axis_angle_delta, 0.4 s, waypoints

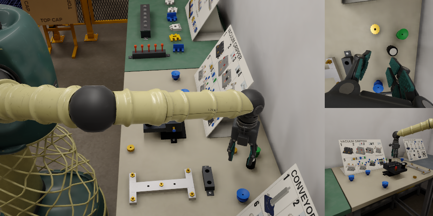R 908 -243 84, 0 0 -100, 96 -27 0, 52. Camera 728 -1095 1017, -7 76 -65, 100 7 -3

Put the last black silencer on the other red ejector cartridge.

position: 4.0 2.2 -0.8; rotation: -0.02 0.01 1.00 15.6
